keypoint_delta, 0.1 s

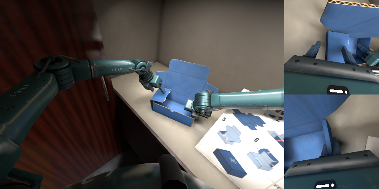R 286 483 383, 26 87 43, 86 -1 -51, 9. L 91 416 491, 51 84 18, 73 -31 -61, 70. Base. Head 12 42. Camera 506, 0 67 74, 100 0 0

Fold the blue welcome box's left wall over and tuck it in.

R498508498508498501500498506 L503504499502499503503499503 B500500500
